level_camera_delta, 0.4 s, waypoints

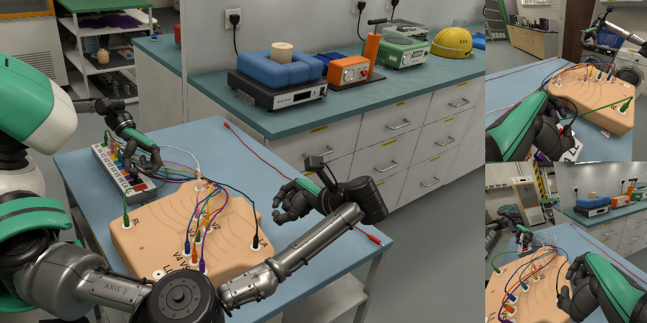R 86 523 634, -68 73 6, 9 0 100, 5, tips 18 33 106, 18 61 108, 6 44 74, -10 40 66, -21 39 59. L -236 606 862, 0 73 -68, -100 1 1, 6, tips 17 -32 107, 18 -62 108, 7 -44 74, -10 -40 66, -22 -39 59. Base. Camera 1523, 3 53 84, 100 -5 0

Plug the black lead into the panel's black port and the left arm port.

R500500500500500500499t500500500i500499499m500500500r500500500l500500500 L535484536500500500499t500500500i500500500m500500500r500500500l500500499 B500500500
